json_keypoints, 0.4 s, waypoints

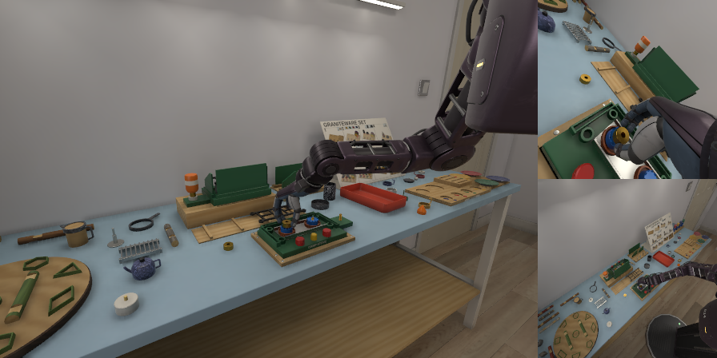R 436 -215 58, 0 1 -100, 98 -21 0, 25, tips 12 21 104, 20 59 105, 5 59 105, -8 33 50, -18 33 45. Base. Camera 144 316 355, 52 -80 -29, -84 -55 -1
{"arm": {"points": [436.2, -215.8, 178.3, 414.3, -210.3, 58.3, 458.6, -219.9, 58.3], "thumb": [11.5, 21.0, 104.2], "index": [19.9, 59.1, 105.0], "middle": [5.4, 58.9, 104.9], "ring": [-7.7, 33.2, 49.7], "little": [-17.8, 32.6, 45.1]}, "base": [0.0, 0.0, 0.000]}

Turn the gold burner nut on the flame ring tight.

{"arm": {"points": [436.7, -214.1, 176.9, 414.7, -225.9, 57.1, 456.4, -201.7, 56.7], "thumb": [12.5, 19.1, 104.1], "index": [19.9, 60.0, 105.0], "middle": [5.4, 59.9, 104.9], "ring": [-7.7, 33.2, 52.7], "little": [-17.8, 31.6, 47.1]}}
